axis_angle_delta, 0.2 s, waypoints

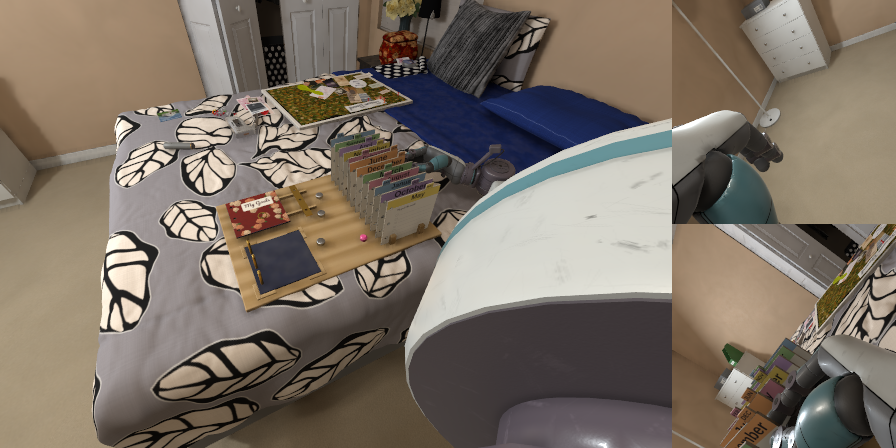R 391 -784 816, 65 76 -1, 76 -65 -3, 0, tips 22 48 153, 34 67 155, 9 67 154. L 788 338 1074, 0 0 -100, -100 0 0, 119, tips 22 14 152, 30 -130 154, 6 -130 154. Base. Head -60 45. Camera 202 -70 1297, 35 -61 -71, -87 -50 0

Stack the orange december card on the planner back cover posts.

right position: 0.0 0.0 0.5; thumb: 0.2 1.7 -0.6; index: -0.2 -0.9 -0.4; middle: -0.1 -0.8 -0.4
left position: 0.0 0.0 -0.1
base: 0.0 -0.1 0.0
head: 0.1 0.0
